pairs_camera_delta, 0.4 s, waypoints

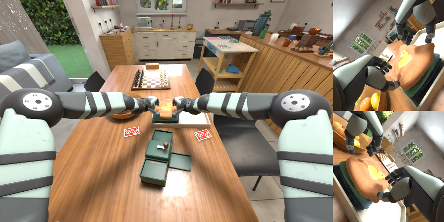R 54 -16 691, -15 48 87, -28 -86 43, 37, tips 13 14 104, 17 64 105, 3 64 105, -10 64 103. L -62 -18 693, 14 47 87, -26 86 -43, 37, tips 13 -14 105, 18 -64 106, 3 -65 106, -11 -65 102. Base. Head 0 42. Camera 1341, 0 -74 -67

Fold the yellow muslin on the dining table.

R: position x=+15 y=-21 z=-30 rotation rx=+0.6 ry=-0.3 rz=+0.4 grip=-1 thumb thumb_x=+0 thumb_y=-1 thumb_z=+0 index index_x=+0 index_y=+0 index_z=+0 middle middle_x=+0 middle_y=+1 middle_z=+0 ring ring_x=+0 ring_y=+0 ring_z=+0 | L: position x=-13 y=-21 z=-30 rotation rx=-0.4 ry=+0.3 rz=-0.3 thumb thumb_x=+0 thumb_y=+0 thumb_z=+0 index index_x=-1 index_y=-1 index_z=-1 middle middle_x=+0 middle_y=+0 middle_z=+0 ring ring_x=+0 ring_y=+0 ring_z=+0 | base forward=-1 left=+0 turn_left=+0.0 | head pan=+0.0 tilt=+0.1
